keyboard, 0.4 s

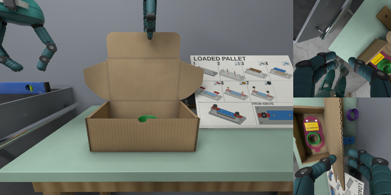R 10 -111 403, 0 94 33, 0 -33 94, 24, tips 0 -21 145, 12 20 146, -12 20 146. L -279 -10 280, 0 100 -1, 81 1 58, 25, tips 0 22 146, 12 -21 146, -12 -21 147. Base. Head 0 14. Camera 1071, 0 25 97, 100 0 0

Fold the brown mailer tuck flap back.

R> f3 w1 x4 thumb 0 4 0 index 0 -3 0 middle 0 -3 0
